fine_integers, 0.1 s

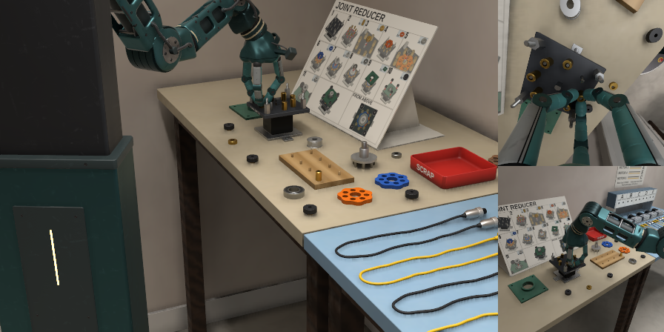R 503 -277 943, 0 0 -100, -41 91 0, 9, tips 0 -13 152, 11 6 152, -11 6 152. Base. Camera -1222 -441 1477, 92 11 -38, 10 -99 -3
50342,-27717,94269,6655,-30660,46,920,0,-1338,15234,1104,637,15214,-1088,628,15218,0,0,0

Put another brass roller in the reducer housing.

50349,-27742,94252,6656,-30657,45,0,0,-1107,15156,961,492,15155,-896,483,15213,29,1,-1
